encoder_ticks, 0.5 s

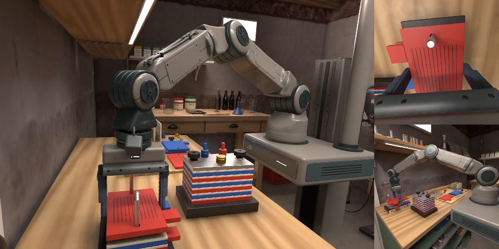R joints -19 61 19 60 -19 62 -53, 653 316 941, 0 0 -100, 100 2 0, 99. Torso joints 590. Base. Camera 680 756 1180, -28 -95 -17, -96 27 4
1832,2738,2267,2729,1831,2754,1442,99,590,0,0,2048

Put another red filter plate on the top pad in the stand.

1831,2747,2265,2730,1829,2744,1443,86,590,0,0,2048
